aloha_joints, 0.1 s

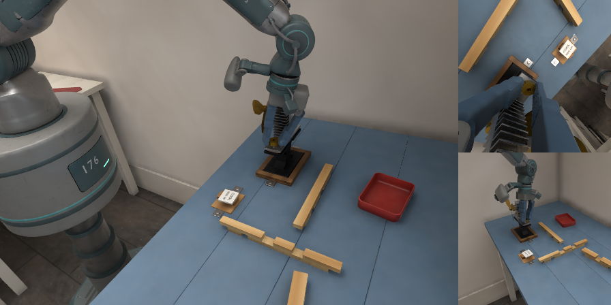R joints -10 56 78 1 60 -86, 622 111 927, -24 -2 -97, -97 -10 24, 22. Torso joints 278. Base. Camera 733 -509 1340, -28 77 -58, 96 25 -12
[-0.177, 0.974, 1.354, 0.022, 1.051, -1.508, 0.24, 0.278, 0.000, 0.000, 0.000]

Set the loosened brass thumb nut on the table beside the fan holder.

[-0.177, 0.969, 1.356, 0.023, 1.052, -1.506, 0.11, 0.278, 0.000, 0.000, 0.000]
